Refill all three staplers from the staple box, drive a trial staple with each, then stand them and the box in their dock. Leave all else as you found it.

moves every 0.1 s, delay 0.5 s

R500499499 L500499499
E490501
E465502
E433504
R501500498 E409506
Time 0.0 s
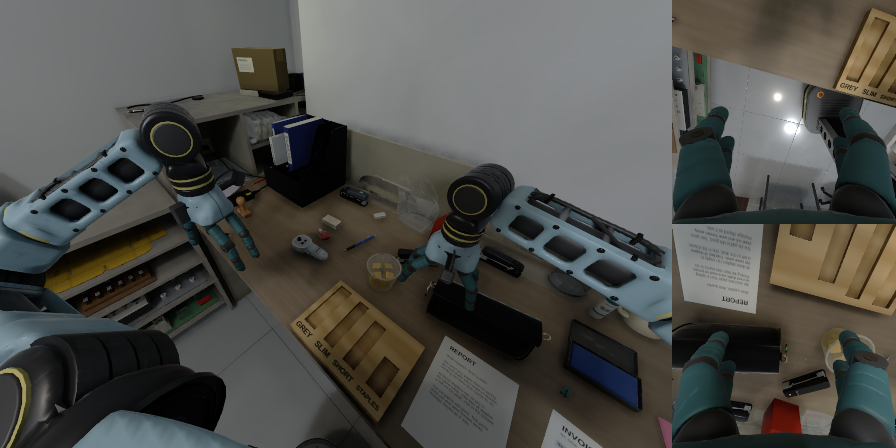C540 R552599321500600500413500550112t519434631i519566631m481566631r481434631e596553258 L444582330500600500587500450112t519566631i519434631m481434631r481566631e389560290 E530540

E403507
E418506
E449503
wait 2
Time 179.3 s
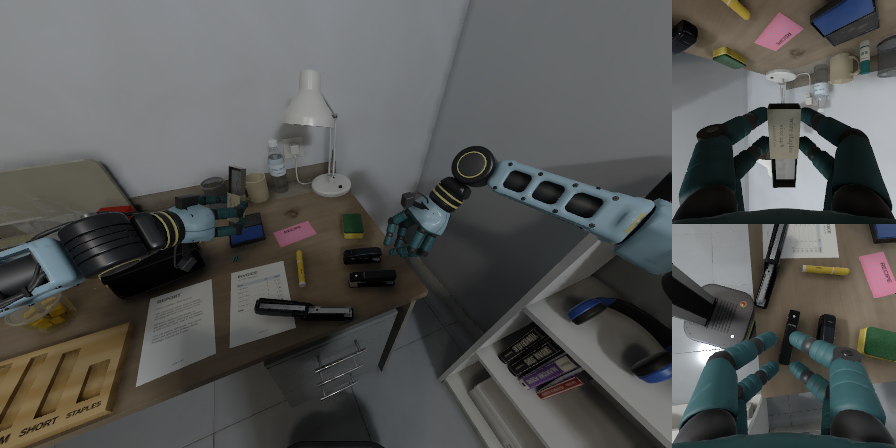C542 R535592338458590488465497594009t518486630i519512629m481512629r481488629e605546285 L449579349533540586407497537029t519522631i519478631m481478631r481523631e375554249 E500542

R467457497527471475500 L546506489508496497500e532512545
R454471501530471479500e461471499 L543505486508496497500
R445482504532471482500e461476499 L540503484508496497500
R441488505533471484500e462480499 L538503486507495497500
R443493506531473486500e464486500 L538504489507495497500
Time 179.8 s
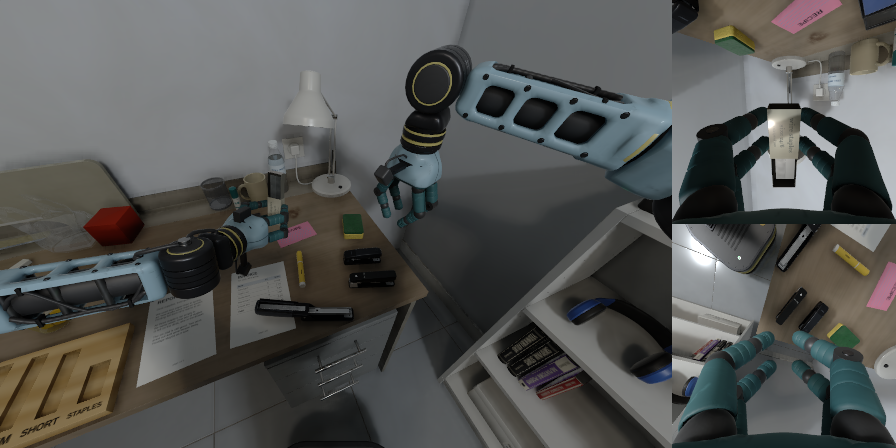C542 R530565336505599511427496568018t518483631i519517631m481517631r481483631e590526288 L469584351529528592405497531029t519522631i519477631m481478631r481523631e384557271 E500542

R458504509523480490500e474494502 L539505494507496498500
R475515512515487495500 L539506497508496498500
R490522513507493498500 L536506499507496498500
R499523512 L531505500506497498500
R502516507 L521502500
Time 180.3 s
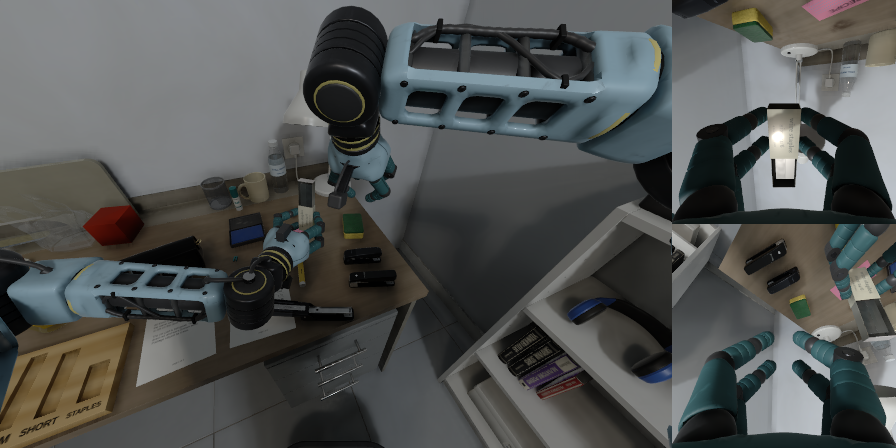C542 R508555339517579559405498530018t518483631i519517631m481517631r481483631e573515288 L487585345523516596403498524029t519522631i519477631m481478631r481523631e399562287 E500542

hold
hold
hold
L500500499
hold
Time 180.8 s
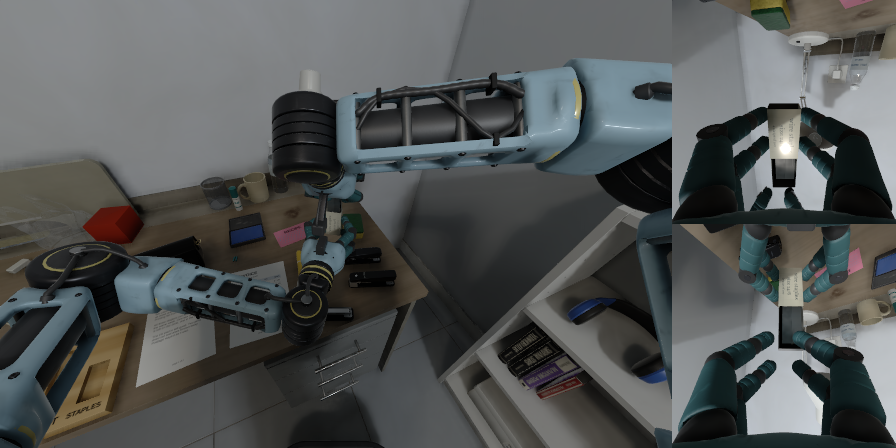C542 R501563344514569571402501518018t518483631i519517631m481517631r481483631e568517290 L501587345519506598402499519029t519522631i519477631m481478631r481523631e416569296 E500542

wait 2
R500504499
R500508498
R500511498
R500511498500500501500
hold
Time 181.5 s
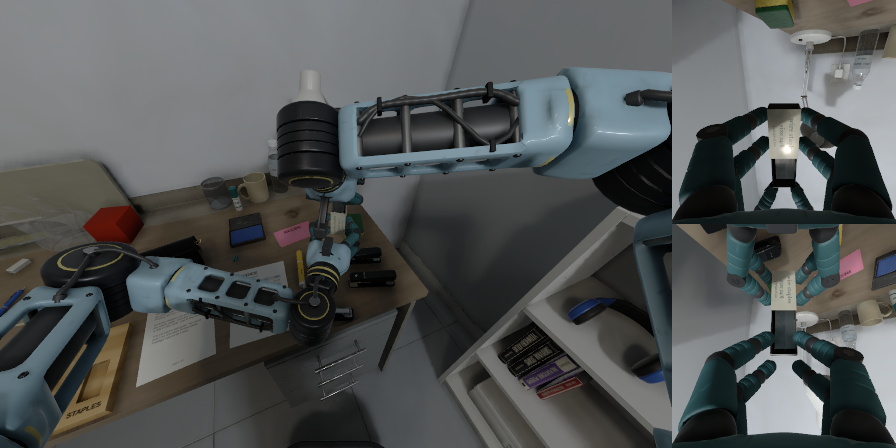C542 R501563345513570571402500518018t518483631i519517631m481517631r481483631e569517290 L502588345519506598402499519029t519522631i519477631m481478631r481523631e417570296 E500542

R501503499
hold
hold
Rr500499500
hold
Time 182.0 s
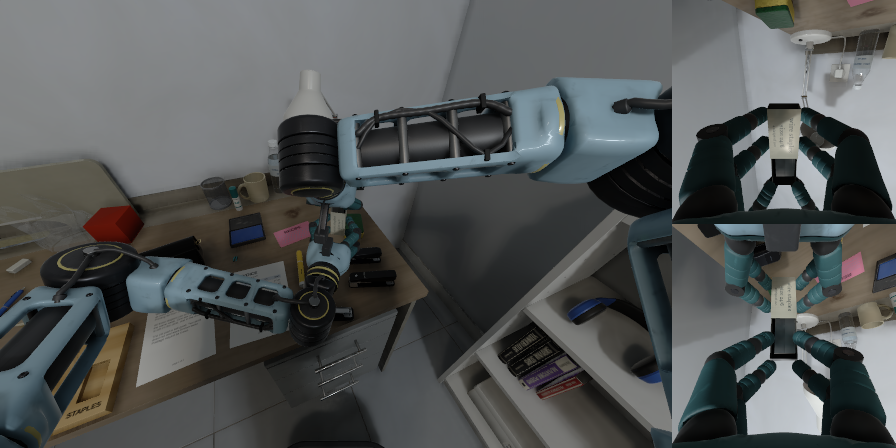C542 R501567344513570571402500518018t518483631i519517631m481517631r481483631e569518291 L502588345519506598402499519029t519522631i519477631m481478631r481523631e417570296 E500542

R499499496
R498496490
R498499485
R499506482
R501515484
R503520487e500502501
R503517491
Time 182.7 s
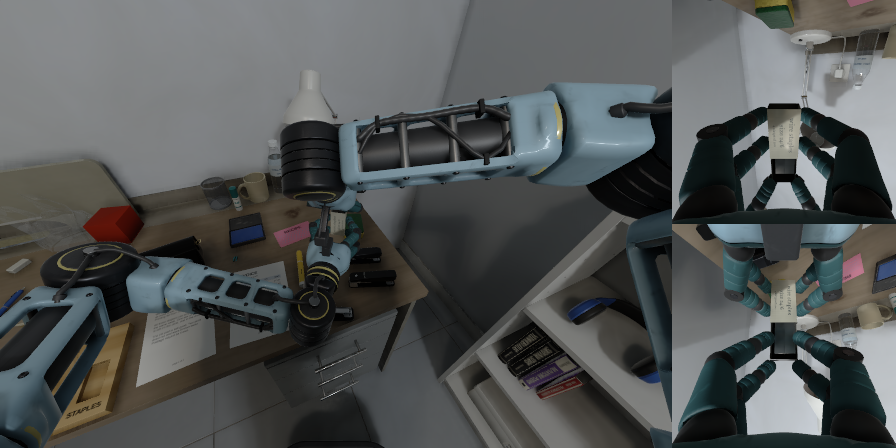C542 R501567343513570571402500518018t518483631i519517631m481517631r481483631e569518291 L502588345519506598402499519029t519522631i519477631m481478631r481522631e417570296 E500542

R502510495
hold
hold
hold
hold
